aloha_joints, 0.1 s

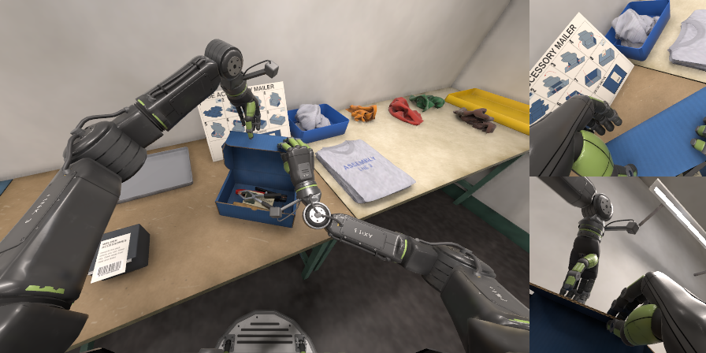R joints 41 36 -68 112 -69 -52 110, 550 -53 242, 92 32 -20, 22 0 98, 0, tips 15 40 125, 22 53 125, 4 54 125, -13 55 122, -27 53 109. L joints 90 14 -68 61 70 -85 37, 616 36 264, -23 -10 -97, -96 19 21, 57, tips 15 -11 124, 21 -83 125, 4 -82 125, -12 -83 121, -27 -85 110. Torso joints 414. Base. Head 0 46. Camera 103 0 584, 69 0 -72, 0 -100 0
[1.573, 0.236, -1.187, 1.070, 1.225, -1.477, 0.648, 0.59, 0.015, -0.011, 0.124, 0.021, -0.083, 0.125, 0.004, -0.082, 0.125, -0.012, -0.083, 0.121, -0.027, -0.085, 0.110, 0.708, 0.634, -1.190, 1.949, -1.202, -0.911, 1.924, 0.00, 0.015, 0.040, 0.125, 0.022, 0.053, 0.125, 0.004, 0.054, 0.125, -0.013, 0.055, 0.122, -0.027, 0.053, 0.109, 0.414, 0.000, 0.000, 0.000, 0.001, 0.805]

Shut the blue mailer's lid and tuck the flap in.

[1.548, 0.243, -1.192, 1.089, 1.215, -1.462, 0.654, 0.56, 0.015, -0.014, 0.124, 0.021, -0.081, 0.125, 0.004, -0.082, 0.125, -0.013, -0.081, 0.121, -0.027, -0.082, 0.110, 0.705, 0.636, -1.190, 1.947, -1.186, -0.905, 1.933, 0.00, 0.015, 0.038, 0.125, 0.022, 0.055, 0.125, 0.004, 0.056, 0.125, -0.013, 0.057, 0.122, -0.027, 0.055, 0.109, 0.414, 0.000, 0.000, 0.000, 0.001, 0.805]
